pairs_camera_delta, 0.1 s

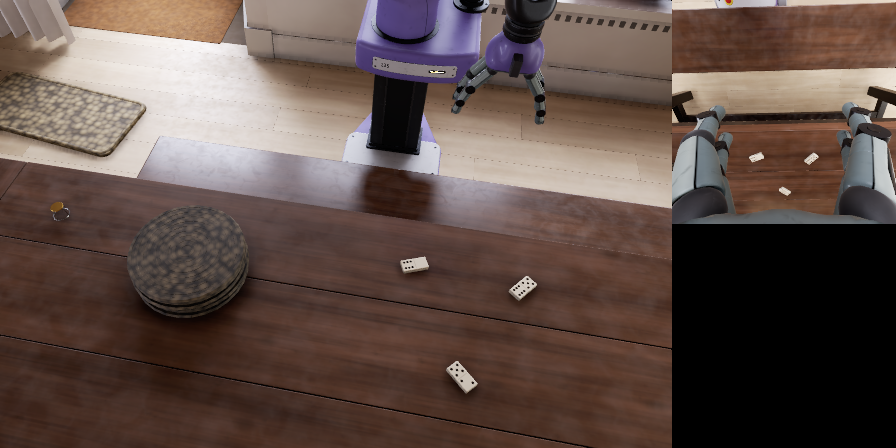R 294 -215 983, 0 60 80, 98 15 -11, 126, tips 18 -74 147, 18 74 147, -18 74 147, -18 -74 147. Camera 855, 0 -60 -80

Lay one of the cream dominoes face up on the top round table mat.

position x=+0 y=+3 z=+0
